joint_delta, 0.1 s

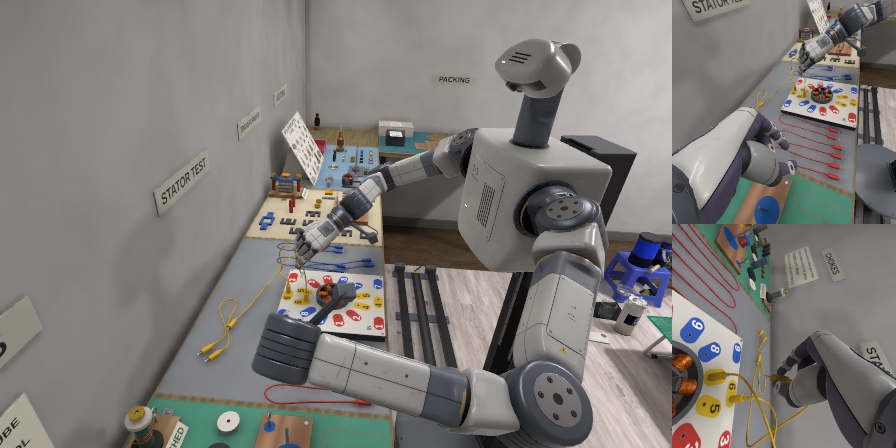R joints 45 45 -63 122 18 -53 11, 552 -88 147, 59 -10 -80, 48 84 25, 0, tips 16 36 124, 17 57 125, 7 45 63, -10 43 56, -22 42 51. L joints 58 53 -43 76 112 -93 -30, 527 294 227, -43 -25 -87, -51 86 0, 8, tips 15 -30 125, 15 -63 125, 6 -43 74, -10 -40 66, -22 -39 60. Torso joints 718. Base. Camera 550 777 744, -9 -87 -48, -100 9 3

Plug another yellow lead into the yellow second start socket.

R473554448543414544423501t502516494i502484494m500500500r500500500l500500500 L501499500499500499500501t501500500i500499500m500500500r500499500l501500500 B500500500
